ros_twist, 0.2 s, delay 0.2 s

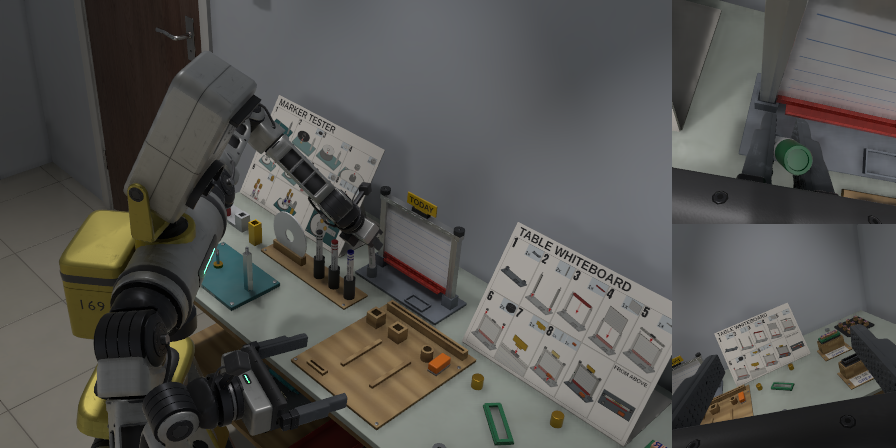R 345 -298 480, 81 58 -7, 57 -82 -10, 110. L 358 575 99, 41 48 -78, 76 -65 0, 15. Base. Camera 468 -1180 1310, -10 83 -55, 99 13 2

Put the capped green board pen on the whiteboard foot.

right_twist: {linear: {x: 0.000, y: 0.000, z: 0.000}, angular: {x: 0.00, y: 0.00, z: 0.00}}
right_gripper: {position: 0.110}
left_twist: {linear: {x: 0.016, y: 0.021, z: -0.020}, angular: {x: -0.24, y: 0.20, z: 0.00}}
left_gripper: {position: 0.009}
cmd_vel: {linear: {x: 0.000, y: 0.000}, angular: {z: 0.00}}
